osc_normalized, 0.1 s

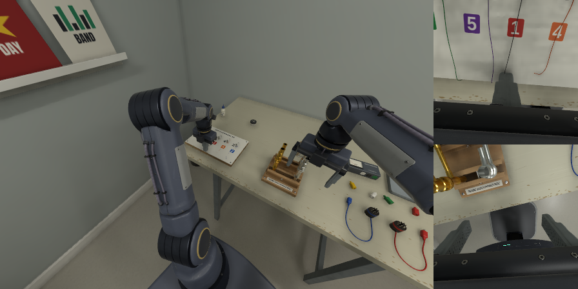R 443 43 1055, 0 0 -100, 0 -100 0, 110. L 398 481 892, 0 0 -100, 16 -99 0, 0. Camera 32 58 1455, 53 49 -69, 68 -73 0

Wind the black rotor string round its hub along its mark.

[0.000, 0.000, 0.000, 0.000, 0.000, 0.000, -1.00, -0.007, -0.004, 0.001, 0.000, 0.000, 0.000, 0.95]
